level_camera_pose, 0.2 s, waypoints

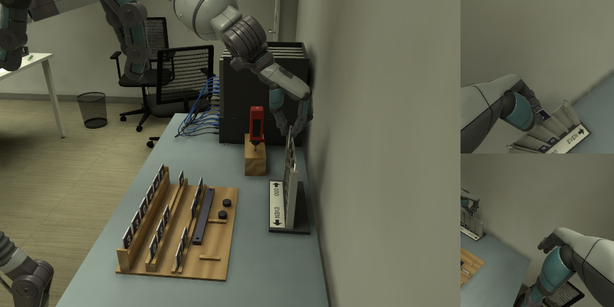R -171 94 397, 0 100 0, 100 0 -8, 119, tips 21 -14 152, 30 130 154, 6 130 155. L 151 387 857, 5 100 -1, -97 5 24, 0, tips 21 -48 153, 30 -69 154, 6 -69 154. Base. Camera 1433, 0 47 88, 100 0 0
R457523349500600500600500492119t500500500i500500500m500500500 L538597464505600499403505524000t500500500i500500500m500500500 B500500500

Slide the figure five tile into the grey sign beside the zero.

L541599465505600499401505512001t502487495i500509497m500504498 B499500500
